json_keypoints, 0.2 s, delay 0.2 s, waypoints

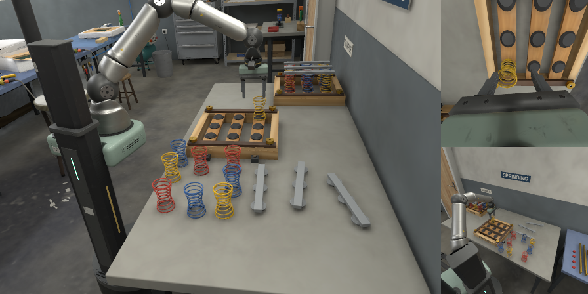R 360 -485 166, 1 0 -100, -34 94 0, 70. Base. Camera -841 -911 628, 79 39 -48, 41 -91 -6
{"arm": {"points": [359.4, -485.0, 286.0, 375.7, -527.3, 166.1, 344.6, -442.5, 166.0]}, "base": [0.0, 0.0, 0.000]}

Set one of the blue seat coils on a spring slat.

{"arm": {"points": [265.9, -438.5, 287.8, 295.6, -474.2, 167.5, 236.6, -400.6, 168.1]}, "base": [0.2, 0.0, 0.000]}
